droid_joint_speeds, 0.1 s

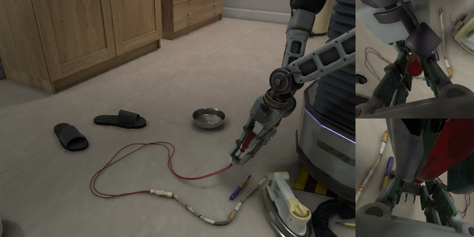R joints 6 21 -56 54 105 29 -83, 482 -207 105, 80 3 -59, 30 -88 37, 33. L joints 53 -9 -120 48 63 -29 -79, 465 -176 191, 18 -32 -93, -32 87 -37, 23. Torso joints 17. Camera 1084 489 756, -41 -77 -49, -88 48 -2

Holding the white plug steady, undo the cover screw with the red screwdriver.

[0.00, 0.00, 0.00, 0.00, 0.00, 0.00, 0.00, 0.99, 0.02, 0.02, 0.00, 0.05, -0.02, -0.01, 0.03, 1.00, 0.000]
